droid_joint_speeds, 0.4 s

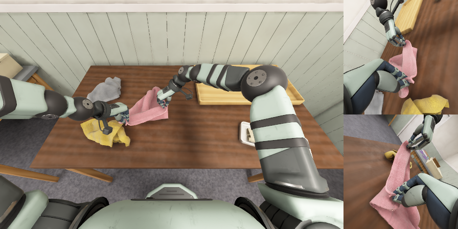R joints 110 5 41 67 -1 -49 -89, 538 38 111, -1 5 -100, -21 98 6, 0, tips 11 31 105, 18 43 106, 2 44 106, -11 38 102. L joints 159 22 -5 135 -9 3 -49, 422 199 156, -1 0 -100, -84 54 1, 0, tips 14 -32 105, 18 -43 106, 2 -41 105, -11 -38 102. Torso joints 701. Base. Head 0 55. Camera 127 -4 623, 57 0 -82, 0 -100 0

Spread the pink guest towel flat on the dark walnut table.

[0.00, 0.01, 0.00, 0.00, 0.00, 0.00, 0.00, 1.00, 0.000, 0.000, 0.000, 0.000, 0.000, 0.000, 0.000, 0.000, 0.000, 0.000, 0.000, 0.000, 0.00, -0.01, 0.01, 0.00, 0.00, 0.00, 0.01, 1.00, 0.000, 0.000, 0.000, 0.000, 0.000, 0.000, 0.000, 0.000, 0.000, 0.000, 0.000, 0.000, 0.000, 0.000, 0.002, 0.002, 0.00, 0.00]
